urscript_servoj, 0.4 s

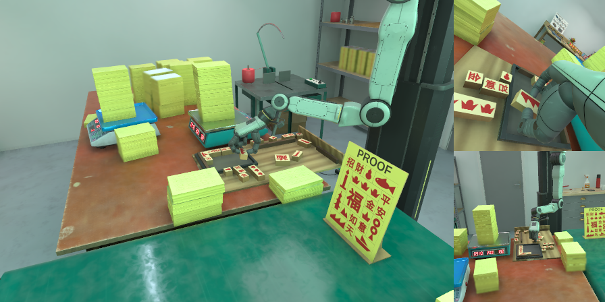R joints 56 -4 101 22 -56 -32, 425 -352 842, 14 -8 -99, 86 -48 16, 13, tips 23 34 128, 24 77 131, 8 54 76, -13 51 68. Torso joints 739. Base. Camera 1111 614 1439, -48 -76 -44, -83 55 -4
servoj([0.9710, -0.0709, 1.7628, 0.3912, -0.9774, -0.5582])
rq_move(227)
set_thumb([0.023, 0.034, 0.128])
set_index([0.024, 0.077, 0.131])
set_middle([0.008, 0.054, 0.076])
set_ring([-0.013, 0.051, 0.068])
set_torso([0.739])
set_base([0.000, 0.000, 0.0000])

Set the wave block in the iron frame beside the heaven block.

servoj([0.9223, 0.1729, 1.4420, 0.5931, -0.9430, -0.8138])
rq_move(255)
set_thumb([0.023, 0.043, 0.125])
set_index([0.025, 0.067, 0.126])
set_middle([0.008, 0.053, 0.077])
